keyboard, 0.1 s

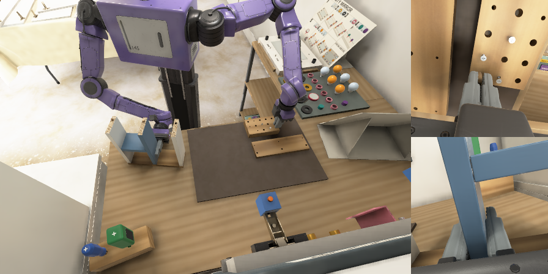R -236 732 412, -8 -7 -99, -100 0 8, 20. L 324 729 561, 0 100 0, -16 0 99, 6. Base. Camera 799, -1 83 56, 100 2 0

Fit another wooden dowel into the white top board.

R> x20 L> a5 r16 s2 x6
